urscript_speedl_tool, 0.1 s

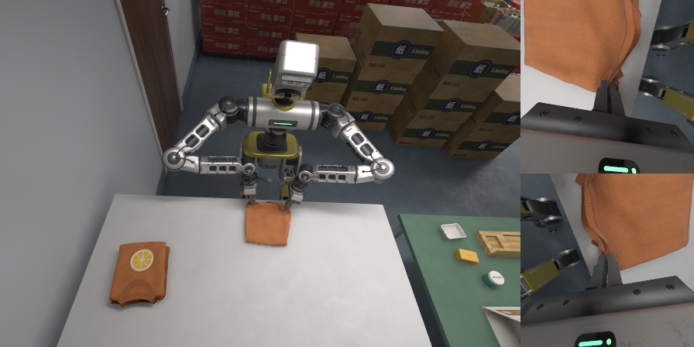R 71 1047 660, 19 95 -24, -5 -23 -97, 5. L 228 1048 645, -22 95 -21, 6 23 97, 3. Base. Camera 1892, 8 78 62, 100 -10 0

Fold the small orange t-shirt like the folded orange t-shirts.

speedl(in_tool([0.000, 0.000, 0.000, 0.00, 0.00, 0.00]), a=5) # right
rq_move(251) # right
speedl(in_tool([-0.001, 0.000, 0.000, 0.01, 0.04, -0.03]), a=5) # left
rq_move(254) # left
set_base([0.000, 0.000, 0.00])
